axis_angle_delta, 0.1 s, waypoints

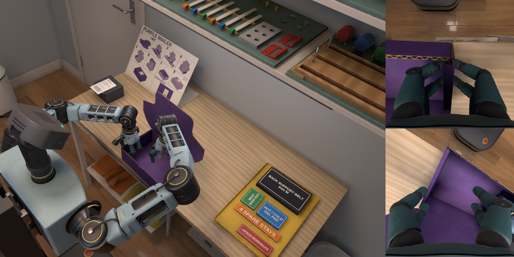R 496 -69 917, 0 0 -100, -49 87 0, 81, tips 18 -48 131, 19 50 131, -19 52 131, -19 -51 131. L 474 138 812, -1 -1 -100, 0 100 -1, 3, tips 18 9 128, 19 -10 127, -19 -11 129, -19 8 127. Base. Camera -108 -674 2031, 54 43 -73, 69 -72 8

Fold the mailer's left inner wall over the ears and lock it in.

right position: 3.1 -2.8 0.2; rotation: -0.02 0.00 1.00 28.6; gripper: 7.0; thumb: 0.0 0.7 0.0; index: 0.0 -0.6 0.0; middle: 0.0 -0.5 0.0; ring: 0.0 0.6 0.0
left position: 4.2 0.1 0.0; rotation: -0.12 -0.81 -0.58 0.4; gripper: 0.0; thumb: 0.0 -1.8 -1.0; index: 0.0 2.6 -1.6; middle: 0.0 2.8 -1.8; ring: 0.0 -2.8 -1.8
base: 0.0 0.0 0.0
